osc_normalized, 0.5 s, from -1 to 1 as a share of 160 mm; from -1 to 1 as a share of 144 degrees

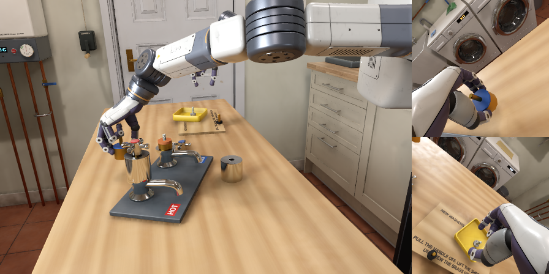R 611 -207 152, 0 0 -100, 96 29 0, 25, tips 15 19 125, 15 74 125, 7 44 74, -10 41 66, -22 39 59. L 758 204 66, -1 1 -100, -95 -31 1, 35, tips 15 -21 124, 24 -71 125, 6 -71 125, -10 -43 56, -22 -41 51. Base. Camera 412 912 368, 17 -92 -35, -99 -16 -4

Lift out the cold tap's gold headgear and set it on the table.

[0.000, 0.000, 0.000, 0.000, 0.000, 0.000, 0.48, 0.000, 0.000, 0.000, 0.000, 0.000, 0.000, 0.000, 0.000, 0.000, 0.000, 0.000, 0.000, 0.000, 0.000, 0.000, 0.025, 0.005, -0.186, -0.004, -0.001, -0.094, 0.57, 0.000, 0.000, 0.000, 0.000, 0.000, 0.000, 0.000, 0.000, 0.000, 0.000, 0.000, 0.000, 0.000, 0.000, 0.000, 0.000, 0.000, 0.000]
